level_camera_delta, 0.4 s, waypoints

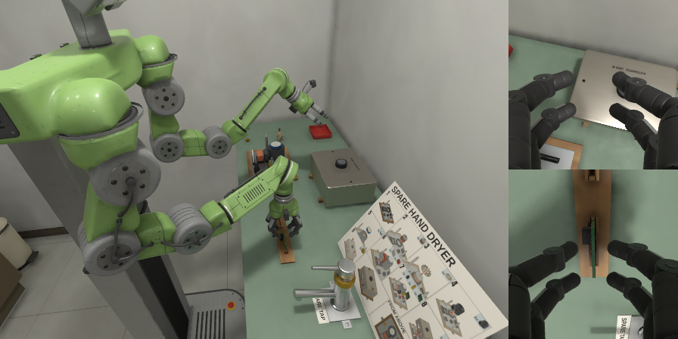R 44 717 640, 0 100 1, 100 0 9, 28, tips 19 -22 146, 18 22 147, -18 22 146, -18 -22 146. L 223 486 1024, 68 71 21, 29 0 -96, 36, tips 19 26 147, 18 -26 147, -18 -26 146, -18 26 147. Base. Camera 807, -5 58 82, 100 8 0

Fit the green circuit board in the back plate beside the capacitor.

R500529501498500499501t500500500i500500500m500500500r500500500 L500500500500500500499i500501500m500499500r500500500 B500500500
